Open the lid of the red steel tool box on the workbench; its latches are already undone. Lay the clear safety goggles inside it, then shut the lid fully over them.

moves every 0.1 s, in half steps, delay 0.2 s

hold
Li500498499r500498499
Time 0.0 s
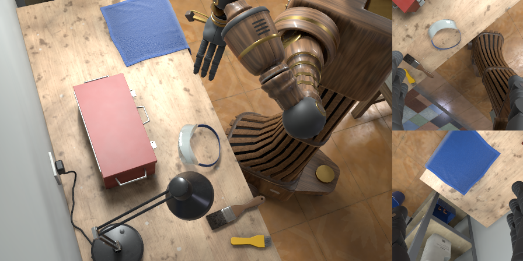C564 R488758560500600500459500409126t500425645i523574647m500574647r477574647e569730557 L537764436500600500541500591126t500576645i523426647m500426647r477426647e584731368

Li500490495r500490495
Li500486493r500486493
Li500481489r500481489
Li500485491r500485491
Li500488492r500488492
Li500491493r500491493
hold
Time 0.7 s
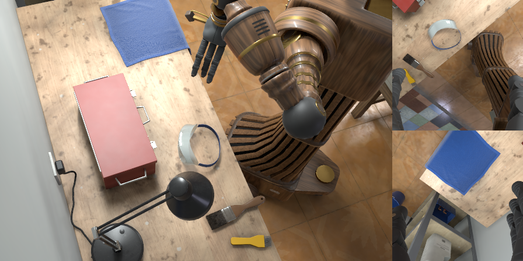C564 R488758560500600500459500409126t500425645i523574647m500574647r477574647e569730557 L537764436500600500541500591126t500576645i523405635m500426647r477405635e584731368

Lt500499500m500501500
L496504502501492503500t500491500m500509500
L488512504504482505500t500488500m500512500
L472526510502466508500t500489500m500511500
L450542517499448512500t500491499m500511499
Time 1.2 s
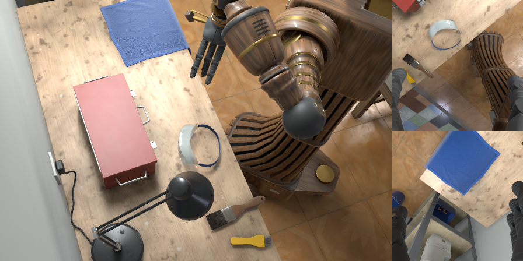C564 R488759560500600500459500409126t500425645i523574647m500574647r477574647e568730558 L537765436499600500537500593121t500570646i523398629m500432647r477398629e581734368

L437552522497438515500t500493500m500511500
R503498502 L432558529496436517500t500494500m500511500
L429562530496434517500t500494500m500512500
L429564530498432518500t500493499m500512500
L430568525501434520500t500492499m500512500
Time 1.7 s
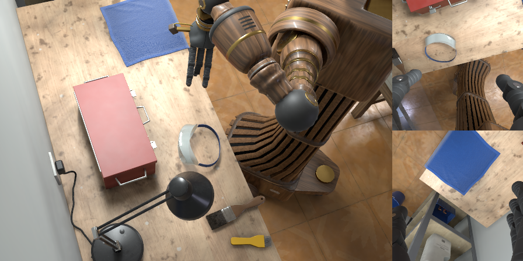C564 R488758559500600500459500409126t500425645i523574647m500574647r477574647e569729557 L521778441488599495486503599091t500558646i523398629m500450647r477398629e578718377

L433574520504436522500t500491500m500512500
L441576516508436524500t500491500m500512500
L452574511509440523500t500491500m500512500
L461572508510446524500t500491500m500505500
L469568506512450525500t500491500m500505500
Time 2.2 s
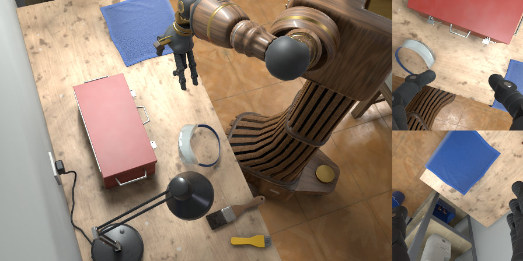C564 R488759560500600500459500409126t500425645i523574647m500574647r477574647e569729557 L503798447476596486432493573062t500547645i523398629m500468647r477398629e565705396

L476566503512454525500t500489500
L481564499512456525500t500488500
R500500500 L486564495514460526500t500495500
L493562493514462526500t500494498i500502502m500511497r500502502
L498560489514462526500t500496500i500499500m500501500r500499500
